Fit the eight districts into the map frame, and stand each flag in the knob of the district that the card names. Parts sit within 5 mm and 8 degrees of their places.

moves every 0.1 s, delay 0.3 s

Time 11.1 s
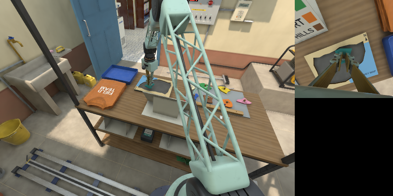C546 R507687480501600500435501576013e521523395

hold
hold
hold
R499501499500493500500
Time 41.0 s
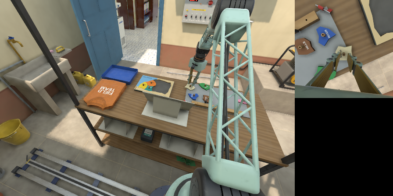C546 R607690485500600500440500580032e584531396

R499511499
R500505500
hold
hold
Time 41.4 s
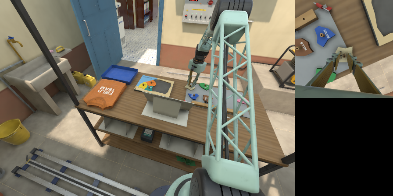C546 R607695484500600500440500580032e584534397

hold
R500500500500500500468
hold
hold
hold
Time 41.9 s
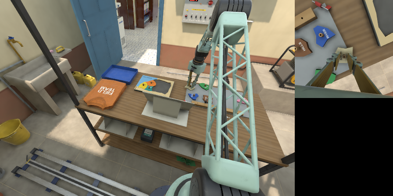C546 R607696484500600500440500580032e584534398

hold
hold
hold
hold
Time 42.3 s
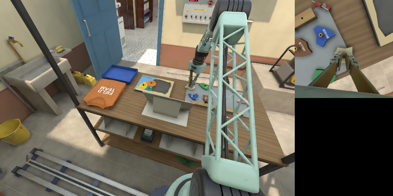C546 R607696484500600500440500580014e584534398

R499489500
R495479500500498500500
R481470499500491500500
R465471497500482500500
R453477495499472499500
R450483495499466499500
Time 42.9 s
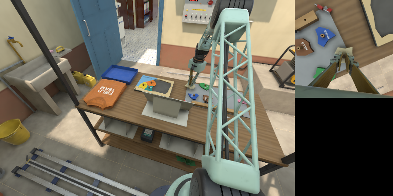C546 R606690484500600501438499578013e583531396

R449491496498464500500
R450494495498463501500
R449495496499463501500
R449496496499463501500
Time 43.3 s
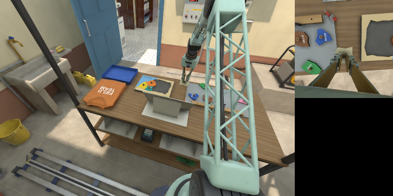C546 R587682482501600501411501546013e571521393

R448499495499463501500
R449500495499463501500
R449502495499463501500
R449503496500463501500
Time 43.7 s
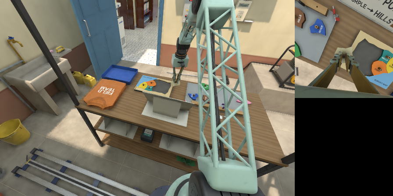C546 R568680481501600501400501501013e558517393

R449505496500464501500
R450506496500465501500
R452510496499472501500
R457513496499480501500
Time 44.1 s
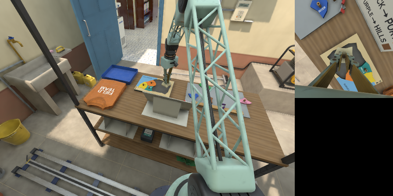C546 R544681479501600500418501443013e545516393

R470514497500490501500
R484512498
R494506499
hold
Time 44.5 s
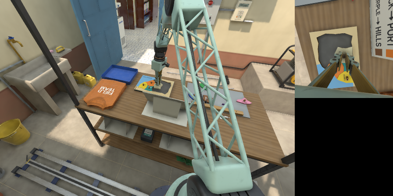C546 R525685478501600499444500417013e533518393

R501499500500500501500
hold
hold
hold
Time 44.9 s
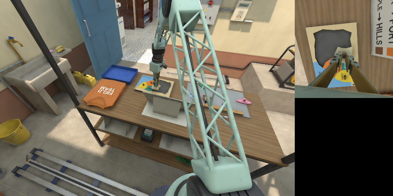C546 R522687478500600500445500417013e530520394

hold
R500507500
R501513499
R501515500
R500510500
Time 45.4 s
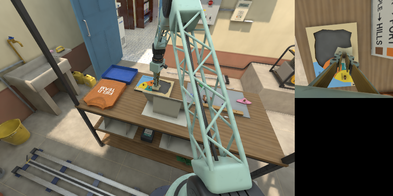C546 R522688478500600500445500417013e531520394

R500508500
R500508500
R500506500
R500504500
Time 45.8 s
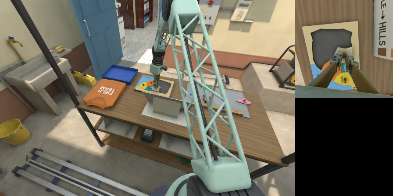C546 R523692478500600500445500417013e531523396

hold
hold
R500502500500499500518
hold
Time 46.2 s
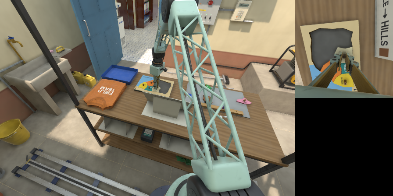C546 R523695478500600500445500417013e531524397

R500502500500500500500
hold
hold
hold
hold
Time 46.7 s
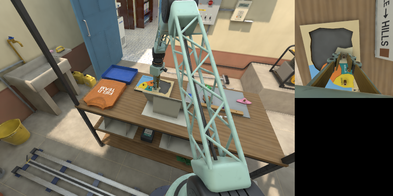C546 R523696478500600500445500416032e531525397

hold
R500489500
R504480499
R520475495
R538480492
R550485490
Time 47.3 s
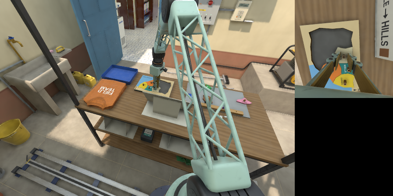C546 R523694477500600500445500416032e531524396

R553488489499499500500
R554493489
R554494488
R555495488
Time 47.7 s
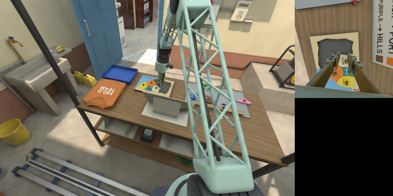C546 R536685475500600501445501416032e539515393

R554496489499499499500
R554497489
R555497489500499499500
R555497488
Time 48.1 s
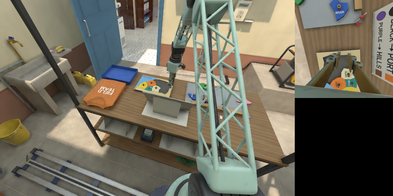C546 R558683469499600500446500416032e554511389

R555498488
R554499488
R554499489499499499500
R554499489
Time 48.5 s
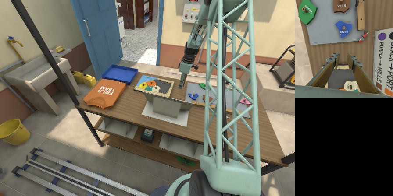C546 R581681464499600501447500415032e568509386

R554500489
R554500488500499498500
R555500488
R555500488
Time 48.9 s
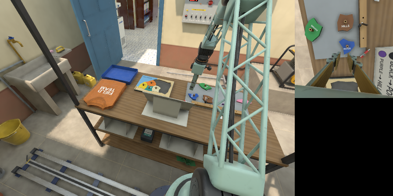C546 R604681459499600500448500414032e582509383

R554501489
R554501489
R554501489500499499500
R555501489
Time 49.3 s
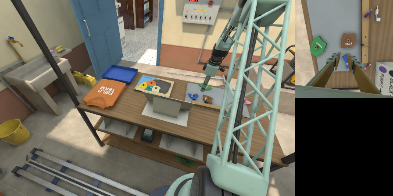C546 R624681455499600501449500414032e596510379

R554502488
R554502488500499498500
R554503489
R554503489
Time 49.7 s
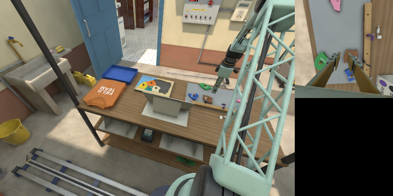C546 R649681449499600500450500413032e610513375

R555504489
R555505488
R554505489500499498500
R553507489
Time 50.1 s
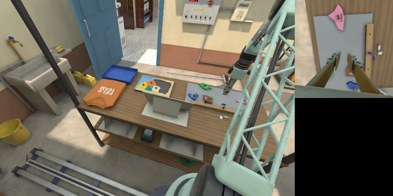C546 R671682444499600500451500413032e623519371

R553508489
R549509489
R542510492501500499500
R529511495
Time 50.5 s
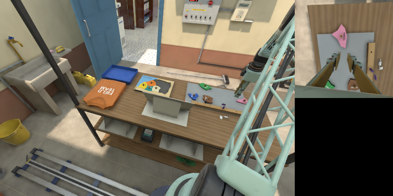C546 R694684439499600500452499412032e636527367

R517509497
R506506499
hold
hold
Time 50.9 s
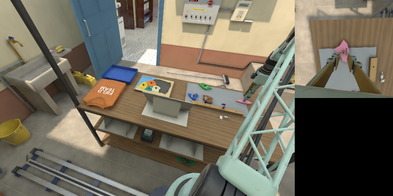C546 R711688435498600500452499412032e646536364

hold
hold
hold
R500507500
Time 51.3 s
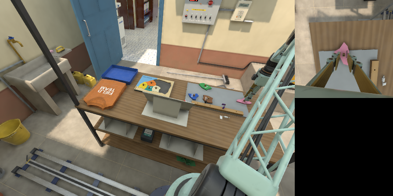C546 R713690434500600500452500412032e647537364

R500515501
R500517501
R500512500
R500505499
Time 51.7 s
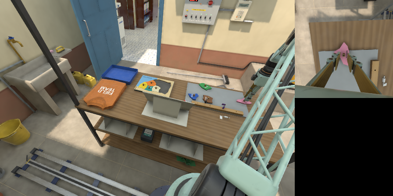C546 R713691434500600500452500412032e647538364

R500503500
hold
hold
R500500500500500500468
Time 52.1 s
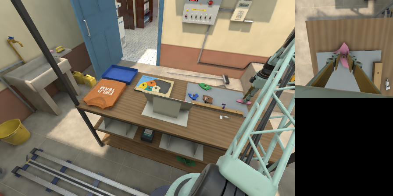C546 R713696434500600500452500412032e648541365

hold
hold
hold
hold
hold
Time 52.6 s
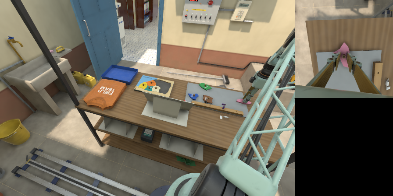C546 R713696434500600500452500412024e648541365

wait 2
R498490501
R492479503500501500500
R476473509500507500500
R460477515499514500500
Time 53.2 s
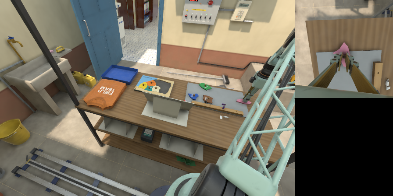C546 R713696434500600500452500412013e648541365

R450484519499521500500
R446487520499525500500
R445491520499528501500
R446493521500528502500
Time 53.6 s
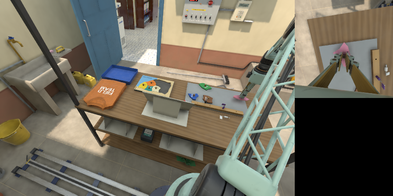C546 R702686439501600501440501420013e641532365

R446494521500528502500
R446495521500528502500
R445495520500528502500
R446497520500528501500
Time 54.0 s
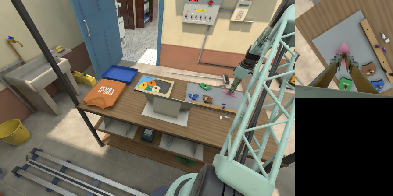C546 R679682448502600500413502450013e627524371

R446497521500528501500
R445497521500528501500
R445498521501529501500
R445498521501529501500
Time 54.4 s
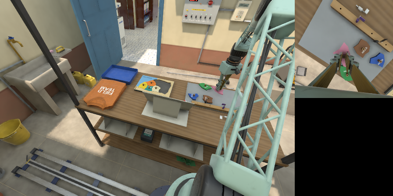C546 R656681457502600500401501489013e614520377

R445499521501528502500
R445500520500528502500
R446500520500528502500
R446500521500528501500
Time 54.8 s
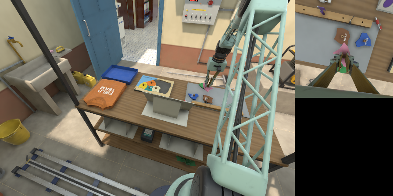C546 R634680466502600500405502531013e600518383

R446500521501528501500
R445501521501528501500
R445501521501528501500
R445501521501528501500
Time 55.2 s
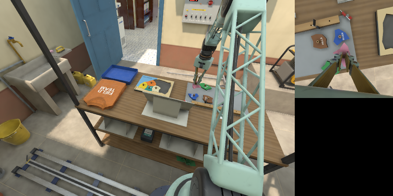C546 R611680475501600499425501567013e586519388

R445501521501528501500
R446502521501528501500
R446504520501528501500
R446504520501528501500
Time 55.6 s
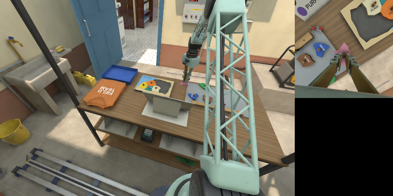C546 R591680483501600499454501589013e572521393

R445503521502528501500
R445504521501528501500
R446506521501528501500
R447506521501527501500
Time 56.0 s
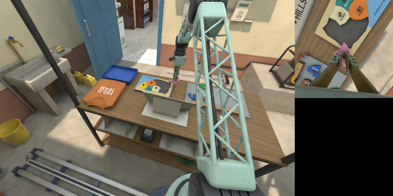C546 R566681493501600499499501600013e558526398

R450509519502522501500
R456509517502515501500
R469510511502508501500
R482509507
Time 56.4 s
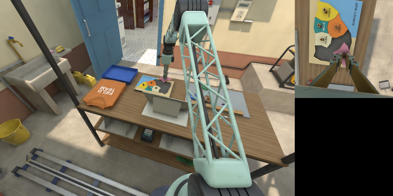C546 R543683502501600499538501592013e545535403

R493506503
hold
hold
hold
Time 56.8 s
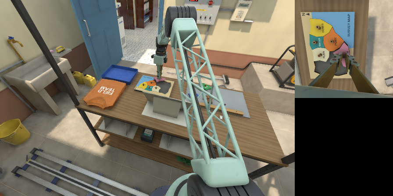C546 R532687507501600500548500588013e536542406

hold
hold
hold
R499506500
R499512500
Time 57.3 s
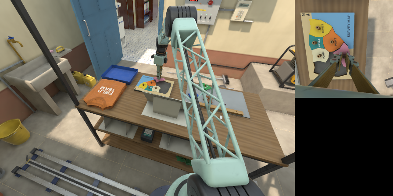C546 R532688507500600500547500588013e537541405

R499514501
R500510501
R500508500
R500509499
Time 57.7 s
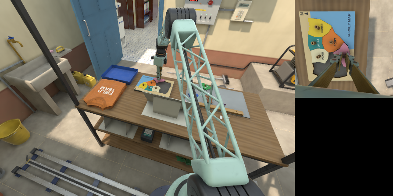C546 R531691506500600500547500588013e537543406

R500507499
R500504500
hold
hold
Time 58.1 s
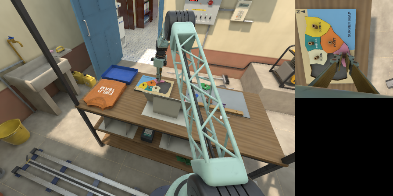C546 R531694507500600500547500588013e536546407

R500502500500500500518
hold
hold
R500500500
hold
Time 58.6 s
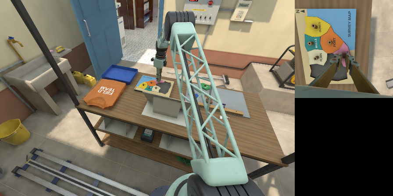C546 R531695507500600500547500588013e536546407

hold
hold
hold
R500490500
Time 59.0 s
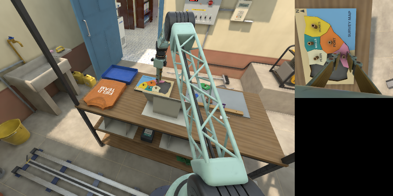C546 R531695507500600500547500588032e536547407

R502480498500499500500
R514472490500495500500
R528474481500489500500
R537480476499479500500
R538486475499470500500
